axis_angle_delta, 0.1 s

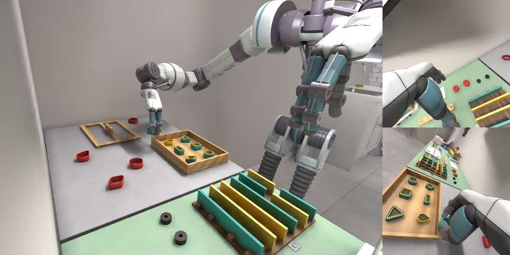R 560 -346 89, 1 0 -100, 41 91 0, 30, tips 22 32 153, 34 82 155, 9 83 154. L 598 279 333, 0 0 -100, -100 0 0, 119, tips 22 14 152, 30 -130 154, 6 -130 154. Base. Camera 991 404 416, -61 -72 -34, -78 63 7

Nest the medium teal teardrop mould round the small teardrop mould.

right position: -1.9 0.9 0.0; rotation: 0.02 0.05 1.00 9.5; gripper: 1.5; thumb: 0.1 0.8 -0.2; index: -0.1 -0.4 -0.1; middle: 0.0 -0.4 -0.1
left position: 0.0 0.0 0.0
base: 0.0 0.0 0.0
